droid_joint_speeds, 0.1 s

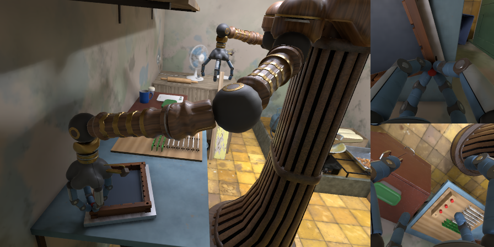R joints 97 83 -86 146 90 -98 -42, 372 -411 298, 0 0 -100, 0 100 0, 157, tips 0 -89 179, 89 0 179, 0 88 179, -88 0 179. L joints 74 80 -106 79 83 -72 -28, 638 639 71, 0 0 -100, -81 59 0, 12, tips 0 16 179, 16 0 179, 0 -16 179, -16 1 179. Torso joints 457. Base. Camera 262 1150 665, 17 -89 -43, -97 -22 8

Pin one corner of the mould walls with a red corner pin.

[0.00, 0.01, 0.02, 0.00, 0.02, 0.00, 0.00, 0.19, 0.000, 0.000, 0.000, 0.000, 0.000, 0.000, 0.000, 0.000, 0.000, 0.000, 0.000, 0.000, -0.04, 0.09, -0.13, -0.01, 0.11, 0.11, 0.02, 1.00, 0.000, 0.000, 0.000, 0.000, 0.000, 0.000, 0.000, 0.000, 0.000, 0.000, 0.000, 0.000, -0.008, 0.000, 0.000, 0.00]
